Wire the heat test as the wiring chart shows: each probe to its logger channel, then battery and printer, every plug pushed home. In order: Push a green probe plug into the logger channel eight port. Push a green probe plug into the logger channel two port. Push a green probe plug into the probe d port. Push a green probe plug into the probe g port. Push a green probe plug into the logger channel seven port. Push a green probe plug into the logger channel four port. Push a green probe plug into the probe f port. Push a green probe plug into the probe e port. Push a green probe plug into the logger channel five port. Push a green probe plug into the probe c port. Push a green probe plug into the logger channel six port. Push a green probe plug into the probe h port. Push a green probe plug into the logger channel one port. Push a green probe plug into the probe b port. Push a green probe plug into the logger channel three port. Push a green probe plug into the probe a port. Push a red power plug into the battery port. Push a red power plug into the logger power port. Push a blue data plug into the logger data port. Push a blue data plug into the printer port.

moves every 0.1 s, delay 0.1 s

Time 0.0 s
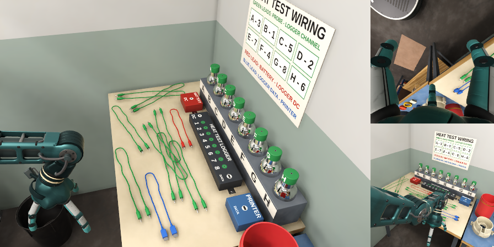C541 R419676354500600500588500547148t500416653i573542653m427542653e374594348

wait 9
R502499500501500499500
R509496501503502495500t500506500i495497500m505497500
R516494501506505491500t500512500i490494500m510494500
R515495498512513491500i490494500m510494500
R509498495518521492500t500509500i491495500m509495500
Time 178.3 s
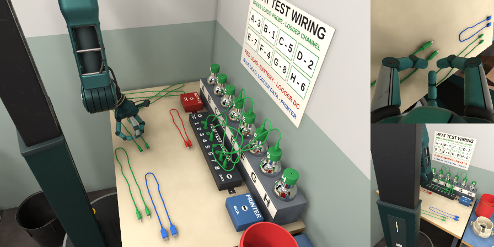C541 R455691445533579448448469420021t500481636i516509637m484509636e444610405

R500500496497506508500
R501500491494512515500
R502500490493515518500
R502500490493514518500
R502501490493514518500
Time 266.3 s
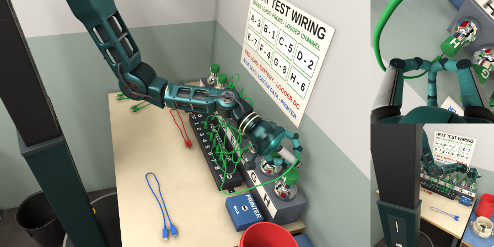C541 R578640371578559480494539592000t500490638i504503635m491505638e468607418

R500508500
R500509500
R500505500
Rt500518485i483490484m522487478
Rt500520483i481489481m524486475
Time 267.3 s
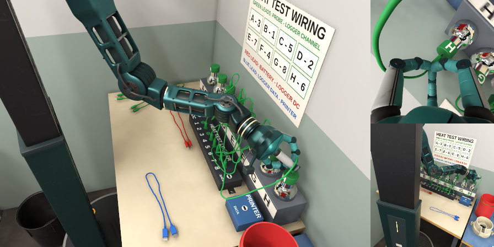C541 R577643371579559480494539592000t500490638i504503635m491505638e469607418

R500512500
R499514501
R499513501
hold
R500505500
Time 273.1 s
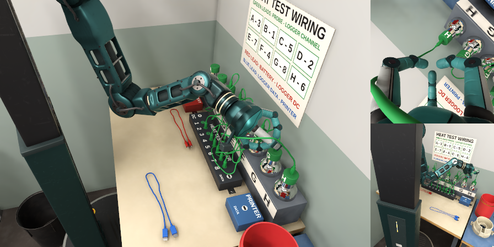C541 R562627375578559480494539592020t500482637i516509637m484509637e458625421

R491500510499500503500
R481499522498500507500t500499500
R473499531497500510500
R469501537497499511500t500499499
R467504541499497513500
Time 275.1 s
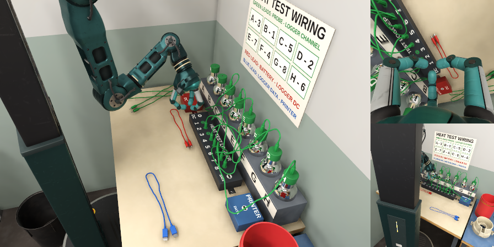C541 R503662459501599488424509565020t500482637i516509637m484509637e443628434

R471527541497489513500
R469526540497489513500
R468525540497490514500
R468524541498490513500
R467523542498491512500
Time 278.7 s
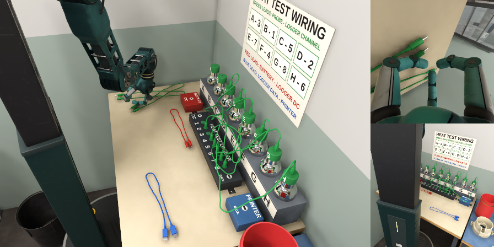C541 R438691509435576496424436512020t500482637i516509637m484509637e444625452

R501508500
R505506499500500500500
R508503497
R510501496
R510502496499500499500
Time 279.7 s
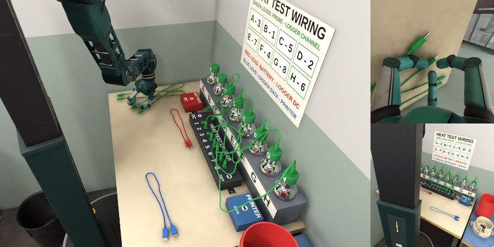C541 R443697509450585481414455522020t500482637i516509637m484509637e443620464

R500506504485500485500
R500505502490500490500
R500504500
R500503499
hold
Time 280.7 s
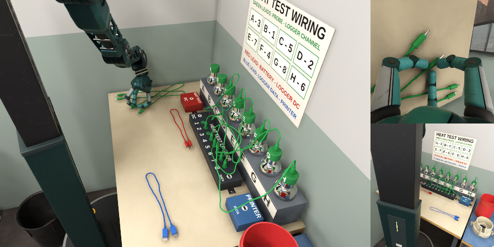C541 R444700510467588466407476528018t500483636i515509637m485509636e441613477

Rt500504500i495497500m504498500
Rt500499500m505497500
R500503498t500499500
Ri495497500m505497500
Rm500500499
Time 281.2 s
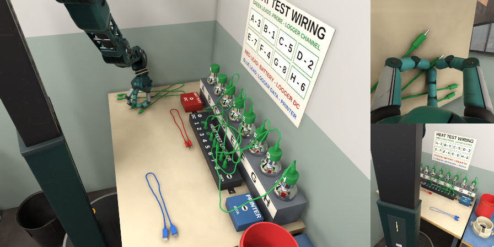C541 R444699510466588465407476529012t500485637i514508637m490506638e441612478

hold
hold
Rt500502499i497499499m504497498
Rt500504498i495497497m507496496
Rt500506496i493496495m510494494
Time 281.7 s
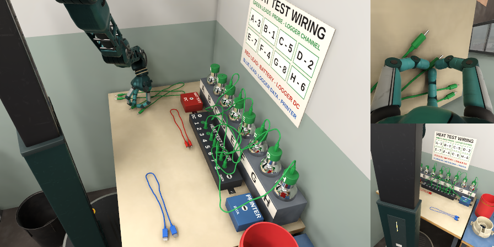C541 R443699510466588465407476529012t500485637i513508636m490506637e441612478

Rm509495494
Ri495497498
Ri498499501
Ri500500503m508495494
hold
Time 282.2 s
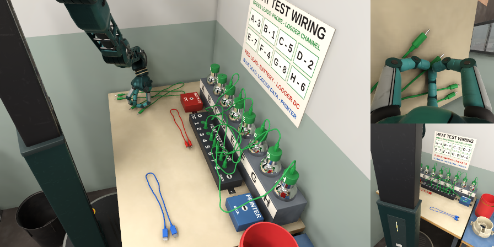C541 R444700510466588466407476528006t500486636i508505632m491505637e441613477

Rt500507496i499499502m510494492
R500500498t500513491i491495496m517489484
R500497498t500519484i484490488m524485473
R500493498t500519484i480488481m525485472
R500491499t500516487i483490485m523487477
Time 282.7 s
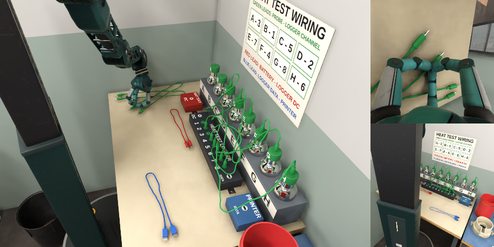C541 R444698510466588466407476529001t500489635i506503632m492504636e441614476

R500489499t500513490i487492489m520488482
R500487500
R500486500i486492488m521488481
R500485500t500514489
R500490499
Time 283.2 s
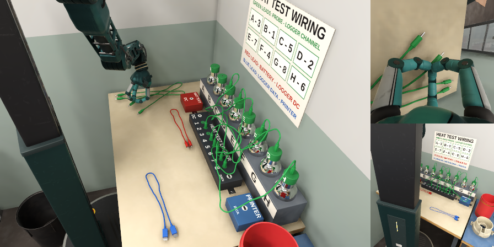C541 R444691510466588466407476529001t500490636i506503633m492504637e441616472

Rt500514489
hold
hold
Ri485492487
Rm522488480
R503495500501500499500
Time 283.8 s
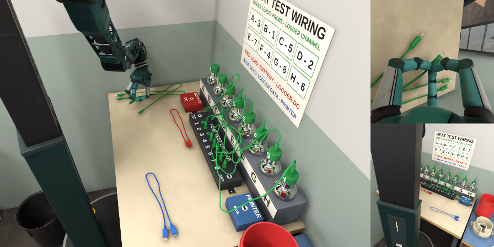C541 R444690509466587465407475529000t500490636i506503633m492504637e441617471

R511486500502501496500
R520482498504504493500
R530485494505507490500t500515487i484491485m523487478
R538490489506509487500t500517486i482490483m525486475
R543493485507510484500t500519484i480488480m527485472
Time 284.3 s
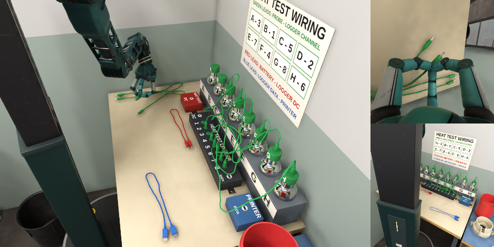C541 R457683507477594476408487536000t500490637i506503634m493504637e443621463

R543494481508511481500t500520482i479488478m528484470
R540492479507512479500
R534491478507513477500m528484469
R528491479507514475500
R525492480507515474500
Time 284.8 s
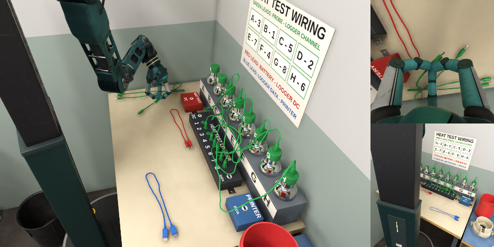C541 R478679497512599491419515557000t500490637i506503634m493504638e441626448

R526493480508515474500
R530493478508515476500
R532493474508514478500
R533491472508513479500
R534490471507512479500t500519483i479488479m527484471
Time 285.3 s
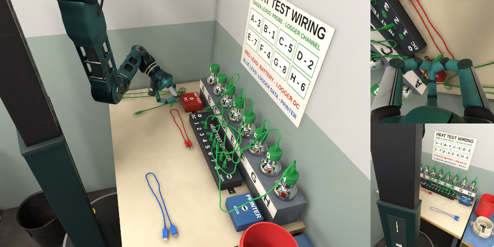C541 R497674483555584498452534581000t500490637i506503634m492504638e439628436

R534490471507511479500t500516486i483490484m524486476
R535491471506510480500t500518485i481489482m526485474
R536496474505508482500t500520482i479488478m528484470
R536504482504506486500t500521481i478487477m529483468
R532512490503504491500
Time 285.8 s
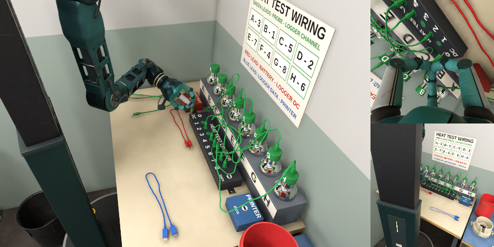C541 R516671471576564496474537589000t500490638i505503634m492504638e438628431

R524518497501502495500
R515518500i478487476
R506510501500500500500
Rt500520482i479488478m528484469
Rt500517485i482490483m525486475
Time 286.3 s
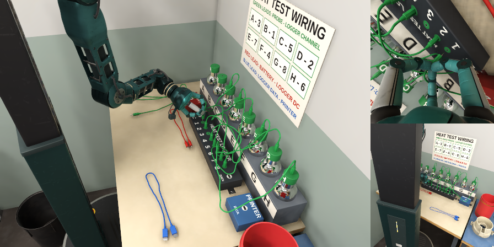C541 R523677470579561495478537590000t500490638i505503635m492504639e441628435

Rt500516487i484491485m524486478
Rt500516486m524486477
R500501500500500499500
R500504501500500497500i483490484
R500505502499500496500
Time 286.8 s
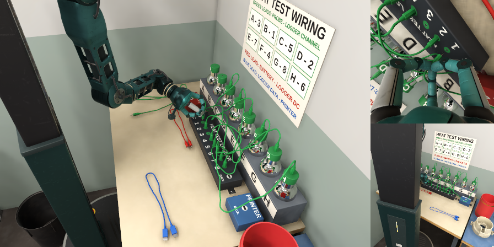C541 R523678470581559495479537590000t500490638i505503635m493504639e441628435

R500506501
R500507500
R500508500
R500507500
R499505499
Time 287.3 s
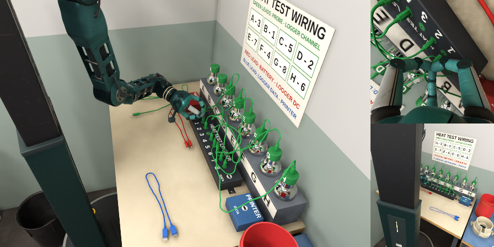C541 R523681471582557495479538590000t500490638i505503635m492504639e442628438

Rt500518484i481489481m526485473
Rt500520482i479488478m528484470
Rt500521480i478487475m529483466
R500503499500500502500
R500507499501500504500
R499510500501500505500
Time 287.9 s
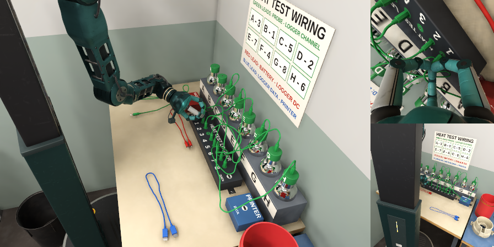C541 R523682471581558495479537590000t500490638i505503635m492504639e442628438

R499513499500500505500
R499514499499500505500m530483467
Ri478487476
R499509499
R499505499
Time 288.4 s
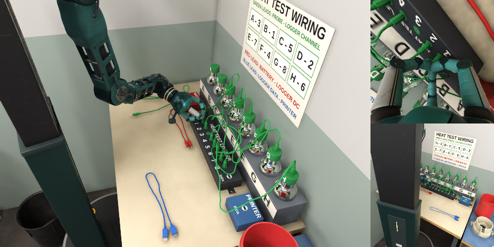C541 R523683471578562495477536591000t500490638i505503635m492504639e443627438

R499501499
R499499499
R499498499
Rt500521481i479488477m529483468
Ri478487477
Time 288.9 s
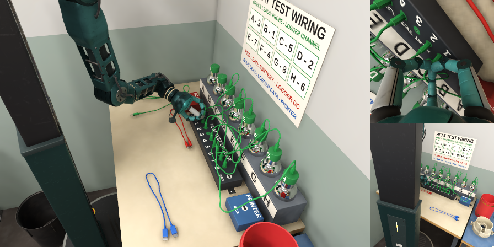C541 R523683471577563495476536590000t500490638i505503635m492504639e442628437

Rt500522480i477487475m530483466
hold
Rt500520481i479488477m528484469
Rt500510489i489494488m517490482
Rt500497497i504502498m500500494
Rt500491499i511506501m492505497
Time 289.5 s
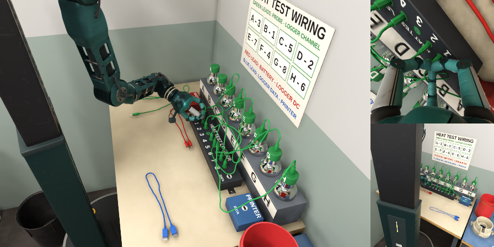C541 R523683471577563495476536590002t500489636i506504634m492505637e442628437

R500499500t500490500m491505498
Rt500492500m490506499
Rt500498499m492504500
hold
Rm496502501
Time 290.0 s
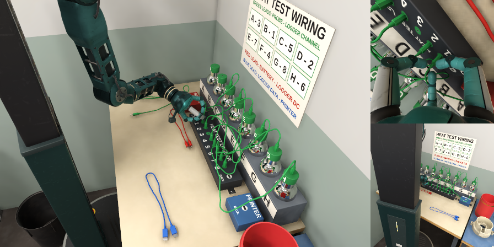C541 R523683470577563495476536590021t500481636i515509636m482510635e442628437

Rm498501501
Ri502501501
R500500500m500500501
R497497501m500500501
R491490501i503501501m501499501
R485482501i501500500m501499501
R479474501m501499502
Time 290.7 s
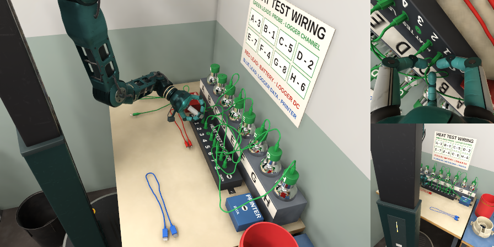C541 R520680471577564495476536590023t500481636i517510637m482510636e440628435

R474468501m502499501
R472466502m502499500
R477472502
R489486501
Ri499500500m500500499
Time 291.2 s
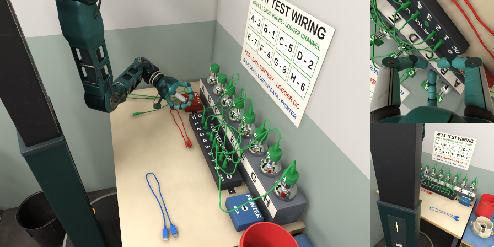C541 R507665472577564495476536590021t500481636i517510637m484509637e437628428

hold
hold
R500498500
R500492500e500493500
R500484500e500484500
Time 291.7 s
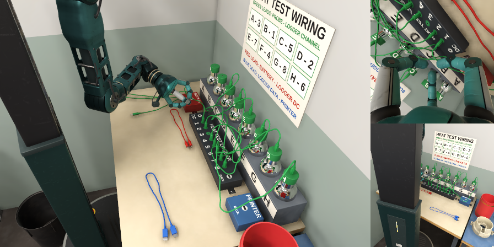C541 R508663472577563495476536590021t500481636i516509636m484509636e437627428

R500480500e500479499
R500481500e500479500
R500486499e500484500
hold
R500499500
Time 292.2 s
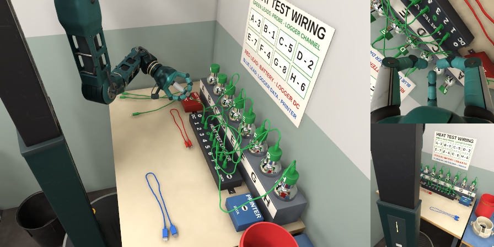C541 R508655471577563495476536590021t500481636i516509636m484509636e437619428

hold
hold
hold
R495506505499499506500
R489514511498497512500
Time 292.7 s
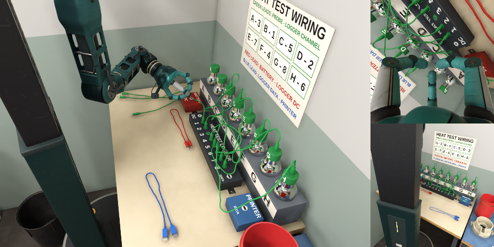C541 R507656472575566495475536590021t500481636i516509636m484509636e437619429

R485519516497495517500
R481522519497494521500
R477523519497493524500
R474524519496493526500
R472524518496493527500
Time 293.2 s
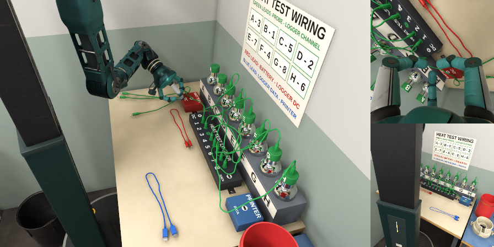C541 R495669482545589496453527584021t500481636i516509636m484509636e439618436

R472522518496493528500
R473520517496493529500
R474518517495493529500
R474516517495492530500
R473514516496493530500
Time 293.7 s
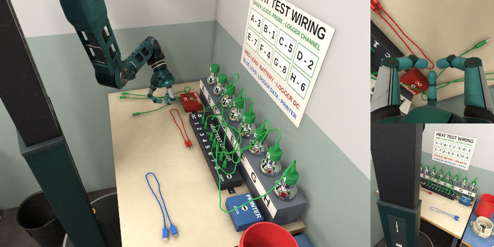C541 R478680491494599490433504574021t500481636i516509636m484509636e445616449

R469513515497495528500
R465512513498497526500
R464511510499499523500
R467511507500501519500
R474515503500502513500
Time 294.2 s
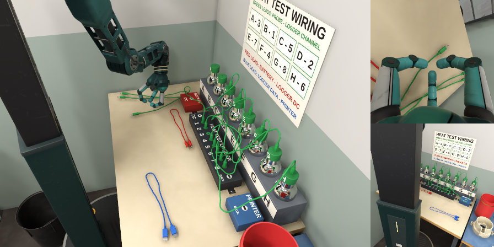C541 R459686497451586484434476571021t500481636i516509636m484509636e451611461

R482517501500502508500
R491510500
hold
R500500500
hold
R499501500
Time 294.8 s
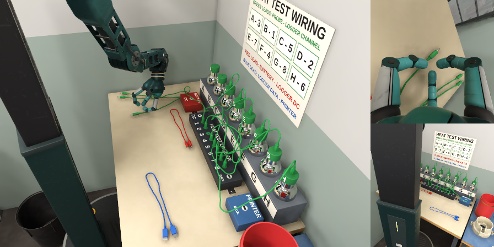C541 R454691497445582485438471573021t500481636i516509636m484509636e451610463

R495505499500499500500
R490510497
R487511496
R488511496
R492512497
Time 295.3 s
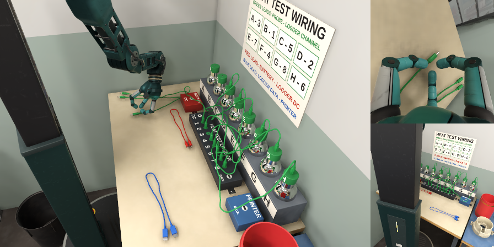C541 R449695495445582485437471572021t500481636i516509636m484509636e449610463

R497511499
R500509501
R501507501
hold
Rt500500501
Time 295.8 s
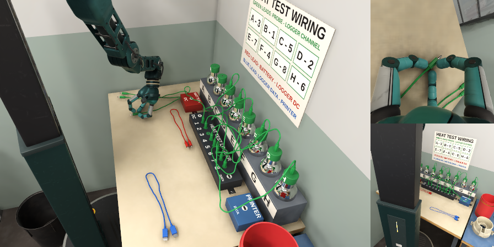C541 R448699495445582485437471572020t500482636i516509636m485509636e450609466

Rt500500501
Rm499500501
Rt500502501i498499500m501499501
Rt500505501i496497500m503498501
Rt500505500m504498500
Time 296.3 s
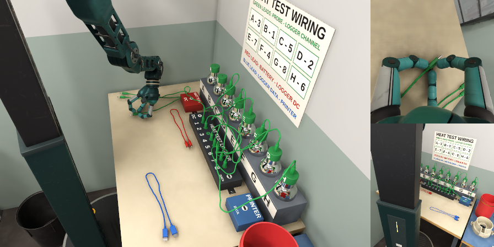C541 R448699495446582485437471572017t500484637i515508637m485508636e450609466

Rt500505500i496497500m504498500
Rt500505500i496497500m504498500
Ri496497500m504498500
Rt500500499i499499499m500500499
R499502498t500501498i497498498m503498497
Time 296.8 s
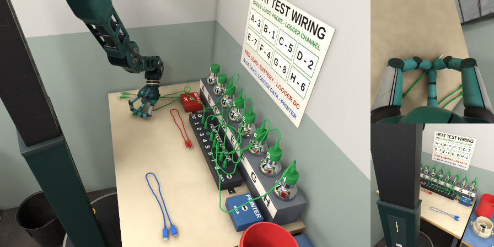C541 R448699496445582485437471572008t500489637i510506637m488507637e450609466

Rt500502497i496498497m505497496
Ri497498498
hold
Rt500503498
Rm505497496
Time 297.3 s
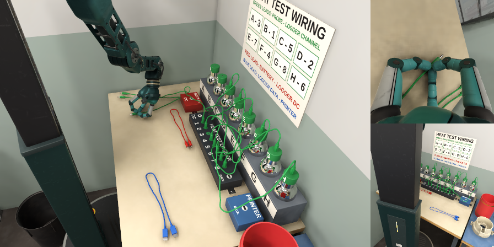C541 R448699496445582485437471572006t500489636i508505634m489506636e450609466

Rt500504497i498499499m506496495
Rt500505497m507496495
R499498498i497499500m507495494
R499495498t500506496m508495493
R499493499i497498499m508494492
R500491499t500507495i496498498m509494492
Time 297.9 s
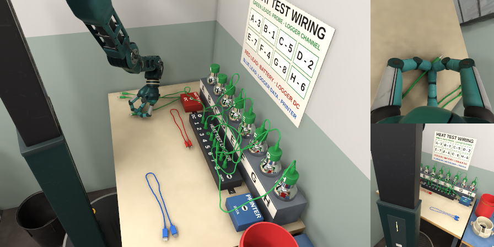C541 R448698495445582485437471572005t500489636i507504634m490506636e450610464

R500488500t500508495i492495494m510494493
R500487500i491495494
R500486499t500508494i492496494m511494492
R500485499t500509494i492495494m512493491
R500490500
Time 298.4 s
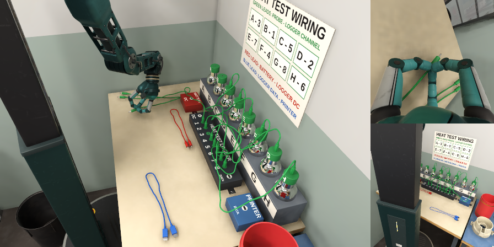C541 R448690495445582485437471572002t500490636i505503633m490506636e448612459

Rt500510493i491495493m513492490
R500500500t500511492i490494492m514492489
Rt500512492i489494491m515491488
hold
Rt500513491i488493490m516491486
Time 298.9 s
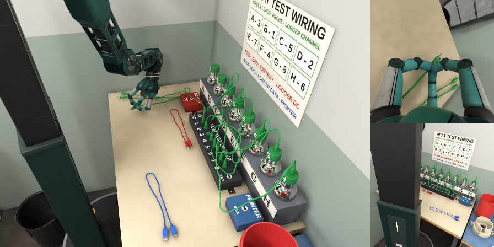C541 R448690495445582485437471572001t500490636i505503634m491505636e448612459

Rt500514490i487493489m517490485
R500499500500499500500
R503492506503498499500t500515488i486492487m518489483
R507483513507498497500
R512476519510497494500t500516488i485491486m519489482
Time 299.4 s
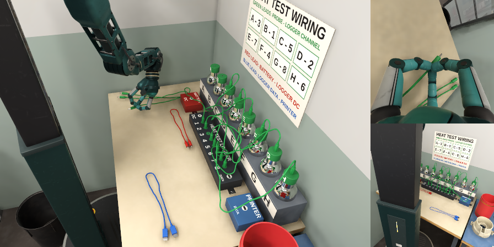C541 R449687497446583486435470570001t500490637i505503634m491505637e447613458

R518472522512496492500
R527471522512497488500t500517487i484491485m520488481
R535472518511498484500t500517486i483490483m521488479
R541475511507500482500t500518485m522487478
R544478505504502480500i482489482
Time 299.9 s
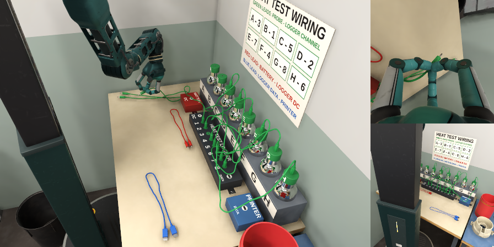C541 R463673508466594502425472560001t500490637i505503634m491505637e447614455

R545479501502504479500t500519484i481489481m523487477
R545479497501506479500i481489480m523486476
R544476496501508480500
R542473496501509480500t500520483i480488479m524486474
R541471497502508480500t500521482i479488478m525486473
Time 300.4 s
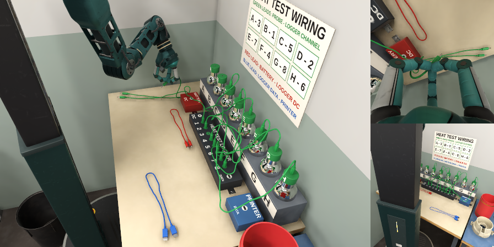C541 R489660508504600507426498567001t500490637i505503634m491505637e449613456

R540470496503507479500i479488477
R538470494503505478500t500521481i478487477m526485472
R538471493502503477500
R538472491502504478500
R539472489503506479500t500522481i478487476m526485471
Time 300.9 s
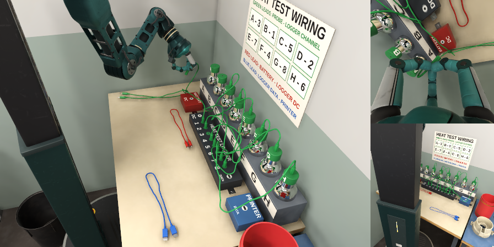C541 R511644505543590510437521575001t500490637i505503634m491505638e449614455

R541473488504508481500
R542476489504508482500
R543488493504507485500
R541502498503505490500t500522480
R533513501501502494500
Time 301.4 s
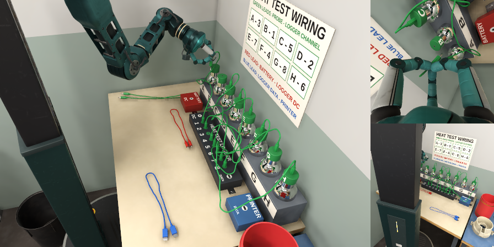C541 R535633500569571509456532584000t500490638i505503635m491505638e454612456

R522519502
R510515502501500499500
hold
R499501500t500521481i478488477m526485472
Rt500518485i482490483m522487478
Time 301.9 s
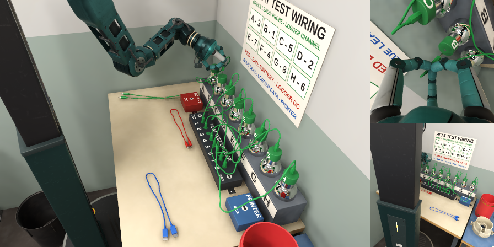C541 R543639501572569509458533585000t500490638i505503635m491505638e457611457

Rt500517486i484491485m520488480
hold
hold
hold
hold
